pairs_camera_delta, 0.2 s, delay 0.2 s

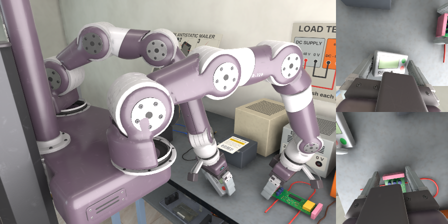R 344 249 832, -17 78 60, 75 -29 60, 74. L 174 237 859, 36 76 54, 57 29 -77, 94. Base. Camera 579, -5 -92 -38

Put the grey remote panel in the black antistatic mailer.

R: position x=+0 y=+0 z=+0 | L: position x=-4 y=-6 z=+5 rotation rx=+0.1 ry=-0.1 rz=-0.1 | base forward=+0 left=+0 turn_left=+0.0
